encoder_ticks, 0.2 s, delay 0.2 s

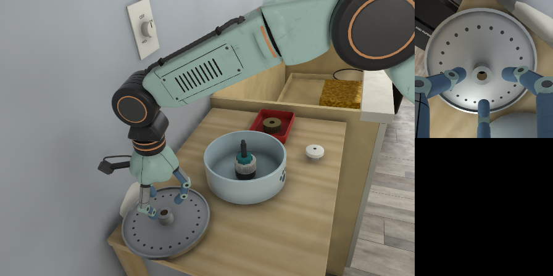R joints -20 33 70 -4 62 99, 564 210 908, 8 3 -100, 22 -98 -1, 54, tips 0 -35 147, 30 18 147, -30 17 146. Torso joints 166. Base. Camera 186 500 1373, 51 -65 -57, -83 -54 -13
1815,2418,2848,1997,2753,3177,54,0,-35,147,30,18,147,-30,17,146,166,0,0,2048

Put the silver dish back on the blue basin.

1815,2472,2766,2001,2835,3117,54,0,-35,146,30,18,147,-29,18,147,166,0,0,2048
